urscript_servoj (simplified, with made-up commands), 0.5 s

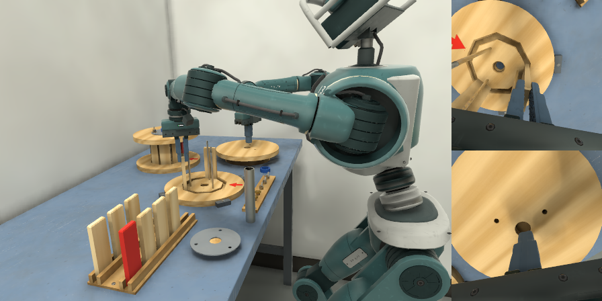R joints 99 72 -99 103 -88 89 -121, 433 -382 80, 0 0 -100, -47 -88 0, 0. L joints 104 7 -105 65 -72 84 -5, 538 14 121, 1 0 -100, 87 50 1, 9. Torso joints 327. Base. Camera 81 904 424, 32 -91 -28, -95 -32 -5
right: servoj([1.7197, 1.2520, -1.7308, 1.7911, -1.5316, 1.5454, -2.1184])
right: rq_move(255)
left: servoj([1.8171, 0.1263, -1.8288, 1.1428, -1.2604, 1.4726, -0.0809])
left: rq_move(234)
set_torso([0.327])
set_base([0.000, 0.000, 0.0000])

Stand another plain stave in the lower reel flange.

left: servoj([1.8164, 0.1274, -1.8294, 1.1457, -1.2615, 1.4704, -0.0793])
left: rq_move(199)
